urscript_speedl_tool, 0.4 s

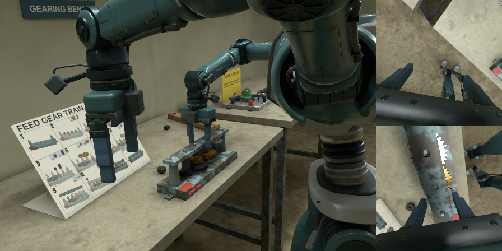R 16 371 983, 0 100 0, 82 0 -57, 56. L -125 202 477, 0 100 0, 13 0 99, 110. Base. Camera 492, -2 30 95, 100 6 0

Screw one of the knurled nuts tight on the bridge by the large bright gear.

speedl(in_tool([-0.004, -0.009, -0.097, 0.00, 0.00, -0.04]), a=5) # right
rq_move(126) # right
speedl(in_tool([0.000, 0.000, 0.000, 0.00, 0.00, 0.00]), a=5) # left
rq_move(0) # left
set_base([0.000, 0.000, 0.000])
